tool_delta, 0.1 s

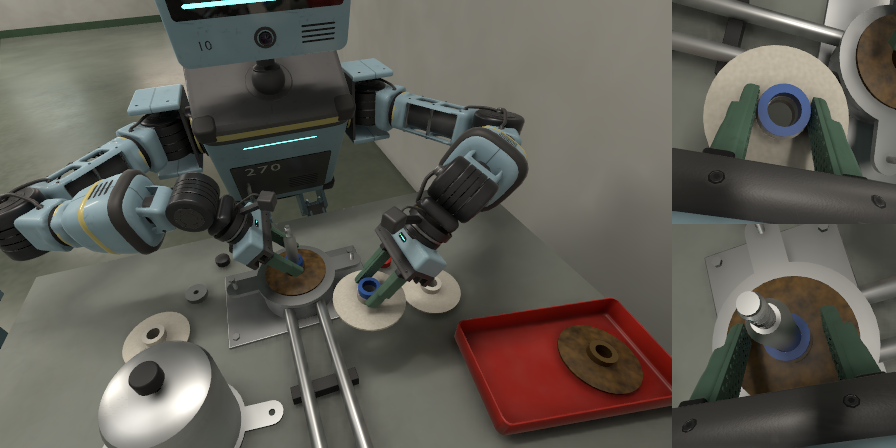R -104 466 445, 63 77 13, 21 0 -98, 56. L 32 436 342, -62 76 -20, -31 0 95, 39. Base. Camera 571, -3 65 76, 100 5 0

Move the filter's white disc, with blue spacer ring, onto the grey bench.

R500500500 L451469525499500502491 B500500500
